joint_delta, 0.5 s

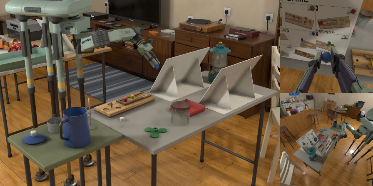R joints 55 109 -82 136 -117 93 104, 709 29 188, 68 -25 -69, -35 -94 -1, 24. Torso joints 618. Base. Camera 1321 -2276 920, -28 89 -37, 95 30 0

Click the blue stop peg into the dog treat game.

R724459520557470422389487 B500500500
